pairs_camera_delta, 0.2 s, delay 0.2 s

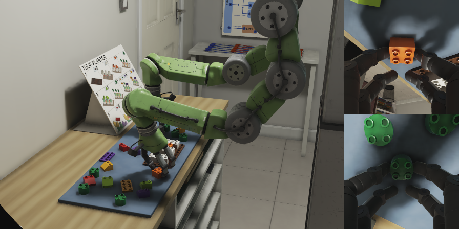R -74 59 1859, -1 94 34, 39 32 -87, 27, tips 18 -21 147, 18 22 147, -18 13 145, -18 -13 145. L -31 166 1546, 27 79 55, -66 -27 70, 29, tips 18 22 147, 18 -23 147, -18 -13 147, -18 13 146. Base. Camera 724, 1 -94 -34

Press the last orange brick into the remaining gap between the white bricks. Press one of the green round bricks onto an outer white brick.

R: position x=+0 y=-23 z=-8 grip=-17 thumb thumb_x=+0 thumb_y=+33 thumb_z=-17 index index_x=+0 index_y=-45 index_z=-26 middle middle_x=+0 middle_y=-32 middle_z=-19 ring ring_x=+0 ring_y=+33 ring_z=-20 | L: position x=+0 y=-21 z=-5 rotation rx=-0.2 ry=-0.5 rz=-0.2 grip=-19 thumb thumb_x=+0 thumb_y=-30 thumb_z=-14 index index_x=+0 index_y=+41 index_z=-22 middle middle_x=+0 middle_y=+36 middle_z=-22 ring ring_x=+0 ring_y=-33 ring_z=-21 | base forward=+0 left=+0 turn_left=+0.0
